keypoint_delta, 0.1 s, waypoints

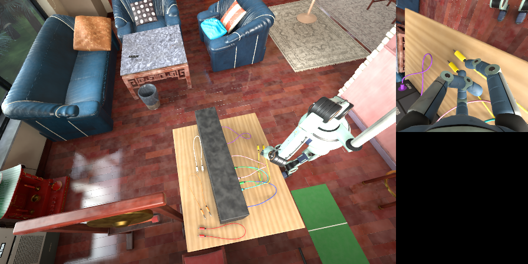R 380 1206 540, 1 80 60, 0 60 -80, 23, tips 0 28 103, 13 8 147, -13 8 146. Base. Camera 1254, -8 86 51, 100 9 0

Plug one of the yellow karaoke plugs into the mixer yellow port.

R500517516500503497500497504t500500499i499501500m500500500 B500500500
